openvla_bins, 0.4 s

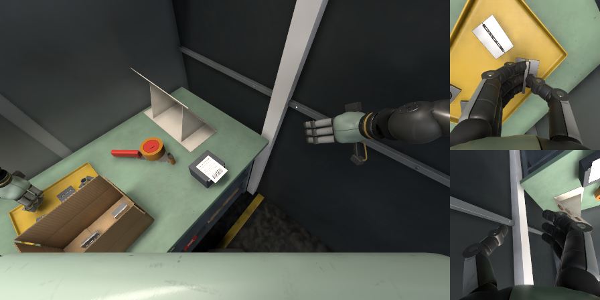R 294 -66 553, -24 -7 97, -94 25 -22, 59, tips 0 -40 145, 23 37 146, 0 37 146, -23 38 146. L -754 198 689, -17 65 74, -98 -18 -7, 0, tips 0 9 144, 23 -6 146, 0 -7 146, -23 -8 146. Base. Head 0 55. Camera 745, 0 -57 -82

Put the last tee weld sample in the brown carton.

128 128 128 128 128 128 119 128 128 128 128 128 128 128 128 128 128 128 128 165 111 70 140 147 139 0 128 128 128 128 128 128 128 128 128 128 128 128 128 128 128 128 128
